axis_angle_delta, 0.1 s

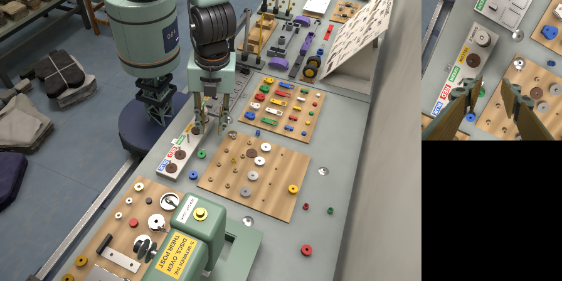R 536 -457 874, 0 -1 -100, 94 35 -1, 42. Base. Camera 817 -1062 1590, -27 59 -76, 91 42 0

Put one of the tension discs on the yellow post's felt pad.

position: 2.9 4.3 -1.7; rotation: 0.14 -0.04 0.99 5.1
base: 0.0 0.0 0.0
